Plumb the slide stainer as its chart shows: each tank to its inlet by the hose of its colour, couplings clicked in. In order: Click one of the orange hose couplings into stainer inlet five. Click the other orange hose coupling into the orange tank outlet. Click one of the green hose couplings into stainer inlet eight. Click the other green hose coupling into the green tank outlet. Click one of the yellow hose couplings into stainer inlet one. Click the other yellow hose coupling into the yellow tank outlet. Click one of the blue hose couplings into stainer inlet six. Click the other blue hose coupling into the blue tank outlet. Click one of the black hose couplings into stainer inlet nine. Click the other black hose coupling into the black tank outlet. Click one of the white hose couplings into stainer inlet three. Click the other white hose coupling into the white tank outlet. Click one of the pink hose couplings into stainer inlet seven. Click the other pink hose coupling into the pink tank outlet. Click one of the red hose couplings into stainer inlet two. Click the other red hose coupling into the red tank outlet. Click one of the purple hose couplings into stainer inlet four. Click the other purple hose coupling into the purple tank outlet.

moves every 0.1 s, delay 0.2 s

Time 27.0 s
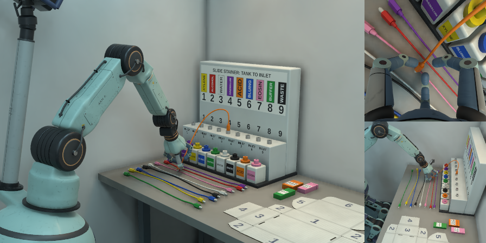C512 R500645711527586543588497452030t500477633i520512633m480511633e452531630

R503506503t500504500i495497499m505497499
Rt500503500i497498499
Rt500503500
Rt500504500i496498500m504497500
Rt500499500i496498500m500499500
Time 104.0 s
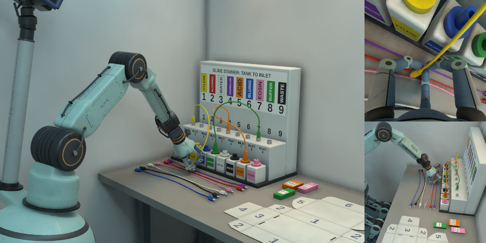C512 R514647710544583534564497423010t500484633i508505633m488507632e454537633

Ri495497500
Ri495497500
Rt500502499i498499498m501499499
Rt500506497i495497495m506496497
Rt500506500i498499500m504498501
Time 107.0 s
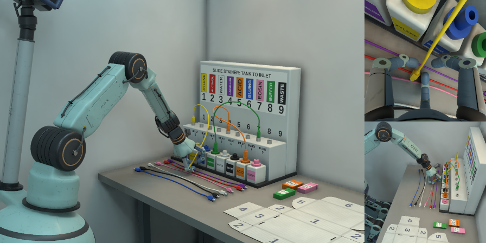C512 R514647710544583534564497423031t500476633i520512632m480512633e454537633

hold
R499497499
R497494497
R492492494
R486491489
R486493490
R493497495
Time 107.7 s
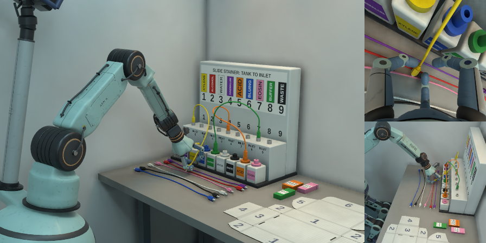C512 R509643707545583534564497423031t500476633i520512632m479512633e452533631

hold
hold
hold
R500500500500499501500
hold
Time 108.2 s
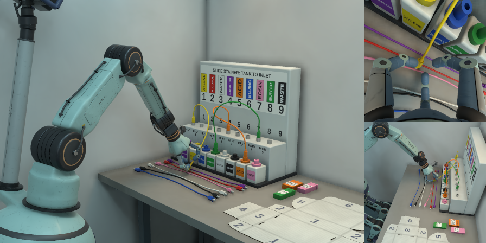C512 R508643706545583534564497423031t500476633i520512632m479512633e451531630

R501500501500499501500
R501500501499498501500
R501501501499498501500
R501501501500498501500
R501500501500498501500
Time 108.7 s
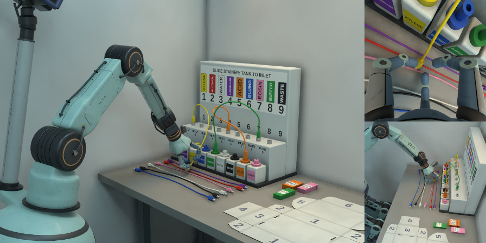C512 R509643707542584535566498425031t500476633i520512632m479512633e452531630

R501500501500498501500
R501501501500497501500
R501501500500497501500
R501500500500498501500
R501500501500498502500
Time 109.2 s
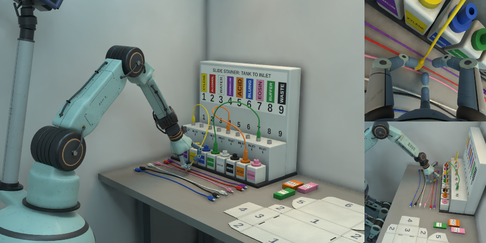C512 R509643707539585536570499428031t500476633i520512632m479512633e453532630

R501501501500498502500
R501501501501498501500
R501500501501498500500
R501500502500498501500
R501501502500497501500
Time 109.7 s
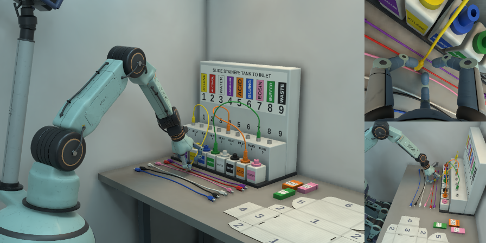C512 R510644708536585538572501431031t500476633i520512632m479512633e454532629

R502502501
R502502502501498500500
R503503503t500507500i495497500m505497500
R504506504501499500500i491495500m509495500
R504508505m506497500
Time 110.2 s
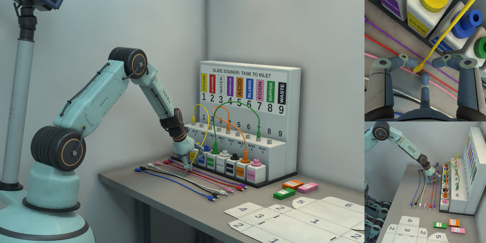C512 R511645709533585540575502434029t500477633i520512632m480511633e455534630

R502506504t500504500i496497500m505498500
Rt500503500i498498500m503498500
R500500500t500503500
Rt500500499i498499499m502498498
Rt500504497i493496496m507496495
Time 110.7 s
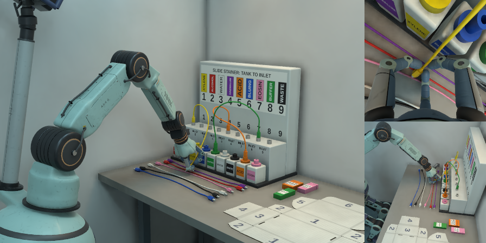C512 R512647710533585541575502434013t500484633i512507633m487508633e456536631

Rt500508495i489494493m511493492
Rt500508495i489494493m511493493
Rt500505498i495497497m504497498
Rt500503499i497499499m499499501
Rm499498501
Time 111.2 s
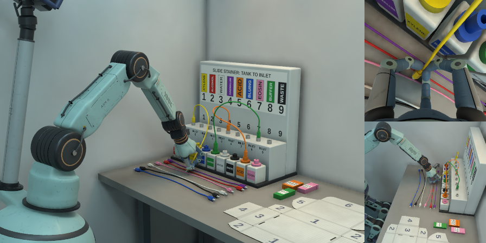C512 R512647710533585541575502434003t500487631i508504630m495505629e456536631

Ri497498499m500498500
hold
Rt500505498i495497497m502497499
R500498500t500508496i492495494m505495496
R499495499499501500500t500509495i490494493m507494495
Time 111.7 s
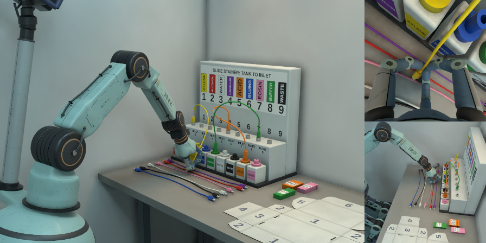C512 R512647710533585541575502434004t500486632i508505631m495505630e456536631

R498491499499501499500
R497488499498501498500t500509495
R496486498498502496500i490495494m506493495
R496483499499503496500t500509494
R496482501499502495500
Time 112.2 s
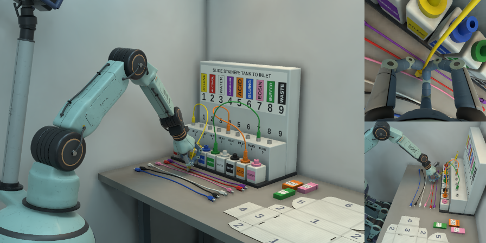C512 R511642710537585538574499432002t500488633i507503631m496505630e453532630

R496482501499502495500t500510494i489495493
R496482502500503494500
R495483504500503494500
R496483505501502494500m507493494
R496483505502502493500
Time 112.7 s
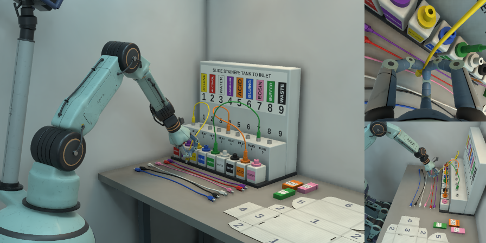C512 R509632710547581535570491429002t500488633i507503631m496506630e448527628

R496483506502502493500
R496484507503502493500t500510493
R496485507504501493500
R496485507504501493500
R497485509505501492500
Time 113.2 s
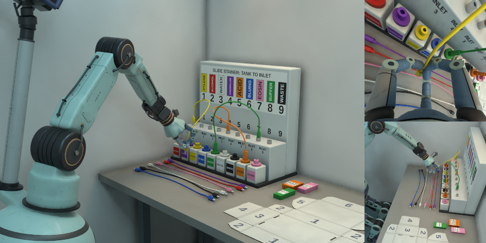C512 R507623714558572538566486426002t500488633i507503631m496506631e444524627

R498485510506501492500
R500486510507501493500
R502488511508501493500
R504491511508500494500
R505493511507500495500
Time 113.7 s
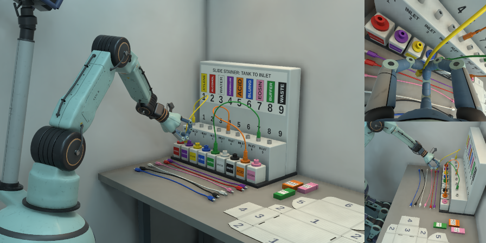C512 R506615719568559544562486423001t500488633i507503631m497506630e441524628

R506496510506500495500
R507498510506500495500
R508500510507500496500
R509501509507500496500
R510502508507500496500
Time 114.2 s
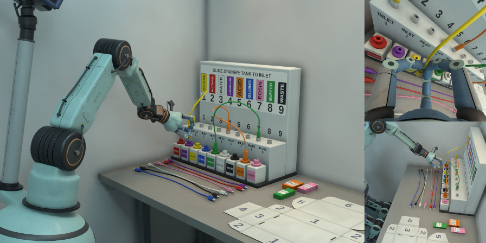C512 R510612725572547551561490421001t500488633i507503631m497506630e442527631

R510503508507499497500
R510504508507498497500
R509504508507498497500
R508503508507499498500
R508503507507498498500
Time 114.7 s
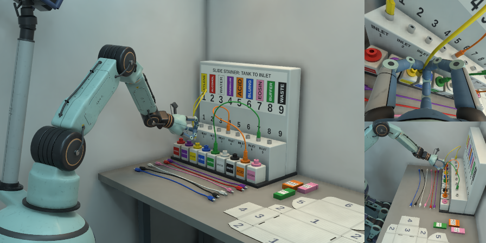C512 R516614730574536557562497422001t500488633i507503631m497506630e446533635

R507503505505498498500
R505502503503499499500
R501500502502499500500
hold
hold
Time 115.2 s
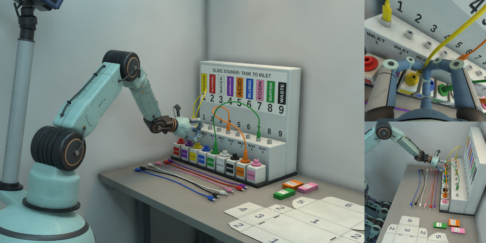C512 R518614732573529562564502423001t500488633i507503631m497506630e448536636

hold
R501502500501500506500i488494492m507492493
R501503499502500511500t500511493
R501503498502500511500
R501504499501500508500
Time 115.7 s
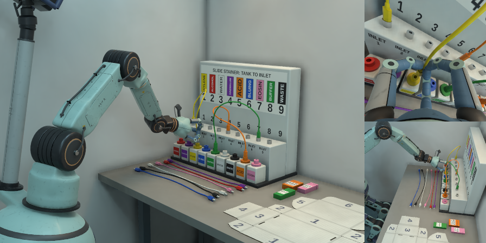C512 R519615732570535562564510423001t500488633i507503631m497505630e449535635

R501505500m508492493
R502505500
R502504501
R501504501
R499507500
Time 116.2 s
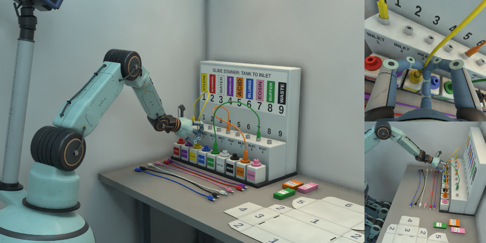C512 R519618732568538563563514423001t500488634i507503631m497505631e450535635

R499510499t500512491i486494490m509491491
Rt500514490i484492488m511490489
Rt500516488i482491485m513489486
Rt500517487i480490483m515488484
Rt500519485i478489480m517487481
